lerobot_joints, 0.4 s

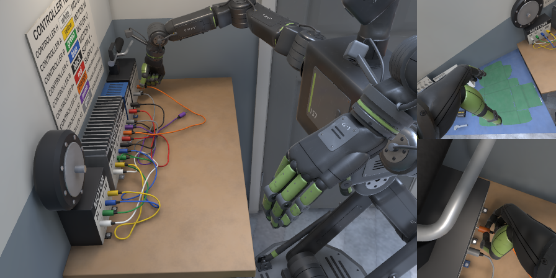R joints 109 77 -122 75 -92 65 -61, 484 -580 904, 47 39 -79, -28 -79 -55, 1, tips 17 34 106, 19 56 108, 7 45 63, -10 43 56, -22 42 51. L joints 23 120 19 117 117 -79 33, 327 333 1233, 0 0 -100, -100 0 0, 96, tips 15 12 123, 21 -106 124, 4 -106 125, -13 -107 122, -28 -104 102. Torso joints 396. Base. Camera 548 653 1634, -19 -76 -63, -97 26 -2
{"right_j1.pos": 108.9, "right_j2.pos": 77.5, "right_j3.pos": -122.3, "right_j4.pos": 75.3, "right_j5.pos": -92.1, "right_j6.pos": 65.0, "right_j7.pos": -60.9, "right_grip.pos": 1, "right_thumb_x.pos": 16.7, "right_thumb_y.pos": 34.5, "right_thumb_z.pos": 105.9, "right_index_x.pos": 18.8, "right_index_y.pos": 56.4, "right_index_z.pos": 107.6, "right_middle_x.pos": 6.6, "right_middle_y.pos": 45.1, "right_middle_z.pos": 62.7, "right_ring_x.pos": -9.8, "right_ring_y.pos": 43.5, "right_ring_z.pos": 56.0, "right_little_x.pos": -21.8, "right_little_y.pos": 41.9, "right_little_z.pos": 50.6, "left_j1.pos": 22.6, "left_j2.pos": 119.9, "left_j3.pos": 18.8, "left_j4.pos": 116.8, "left_j5.pos": 117.1, "left_j6.pos": -79.2, "left_j7.pos": 33.0, "left_grip.pos": 100, "left_thumb_x.pos": 15.0, "left_thumb_y.pos": 12.0, "left_thumb_z.pos": 123.1, "left_index_x.pos": 21.1, "left_index_y.pos": -105.7, "left_index_z.pos": 124.2, "left_middle_x.pos": 4.0, "left_middle_y.pos": -106.2, "left_middle_z.pos": 125.3, "left_ring_x.pos": -12.5, "left_ring_y.pos": -106.9, "left_ring_z.pos": 121.5, "left_little_x.pos": -28.2, "left_little_y.pos": -104.4, "left_little_z.pos": 102.2, "t1.pos": 395.9, "forward.pos": 0.0, "left.pos": 0.0, "turn_left.pos": 0.0}

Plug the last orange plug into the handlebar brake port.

{"right_j1.pos": 107.9, "right_j2.pos": 74.8, "right_j3.pos": -122.2, "right_j4.pos": 71.8, "right_j5.pos": -90.1, "right_j6.pos": 65.8, "right_j7.pos": -61.5, "right_grip.pos": 0, "right_thumb_x.pos": 20.9, "right_thumb_y.pos": 53.9, "right_thumb_z.pos": 94.4, "right_index_x.pos": 22.4, "right_index_y.pos": 38.1, "right_index_z.pos": 95.2, "right_middle_x.pos": 6.6, "right_middle_y.pos": 45.1, "right_middle_z.pos": 62.2, "right_ring_x.pos": -10.1, "right_ring_y.pos": 43.0, "right_ring_z.pos": 55.4, "right_little_x.pos": -21.1, "right_little_y.pos": 41.1, "right_little_z.pos": 51.4, "left_j1.pos": 22.3, "left_j2.pos": 120.0, "left_j3.pos": 18.9, "left_j4.pos": 116.7, "left_j5.pos": 117.1, "left_j6.pos": -79.0, "left_j7.pos": 33.0, "left_grip.pos": 100, "left_thumb_x.pos": 15.0, "left_thumb_y.pos": 11.9, "left_thumb_z.pos": 123.1, "left_index_x.pos": 21.1, "left_index_y.pos": -105.6, "left_index_z.pos": 124.2, "left_middle_x.pos": 4.0, "left_middle_y.pos": -106.2, "left_middle_z.pos": 125.3, "left_ring_x.pos": -12.6, "left_ring_y.pos": -106.9, "left_ring_z.pos": 121.5, "left_little_x.pos": -28.2, "left_little_y.pos": -104.3, "left_little_z.pos": 102.2, "t1.pos": 395.9, "forward.pos": 0.1, "left.pos": 0.0, "turn_left.pos": 0.0}
